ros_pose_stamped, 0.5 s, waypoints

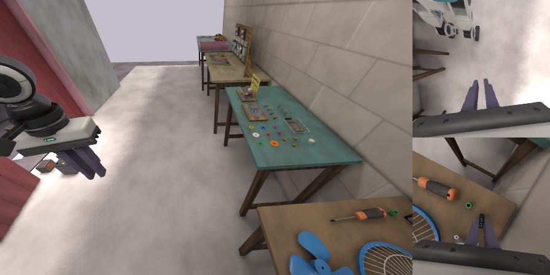R 282 -753 23, 0 0 -100, 34 -94 0, 13. L 380 299 228, 0 0 -100, -25 97 0, 17. Base. Camera 153 -3 565, 73 -3 -68, -4 -100 0
right_pose: {position: {x: 0.2817, y: -0.7533, z: 0.0235}, orientation: {x: 0.985, y: 0.173, z: -0.002, w: 0.002}}
right_gripper: {position: 0.0130}
left_pose: {position: {x: 0.3805, y: 0.2993, z: 0.2284}, orientation: {x: -0.125, y: 0.992, z: -0.001, w: 0.000}}
left_gripper: {position: 0.0168}
base: {forward: 0.0000, left: 0.0000, turn_left: 0.000}

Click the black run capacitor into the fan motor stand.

right_pose: {position: {x: 0.2874, y: -0.7266, z: 0.0620}, orientation: {x: 0.971, y: 0.240, z: -0.002, w: -0.002}}
right_gripper: {position: 0.0000}
left_pose: {position: {x: 0.3805, y: 0.2994, z: 0.2283}, orientation: {x: -0.125, y: 0.992, z: -0.001, w: 0.000}}
base: {forward: -0.0001, left: 0.0001, turn_left: 0.000}
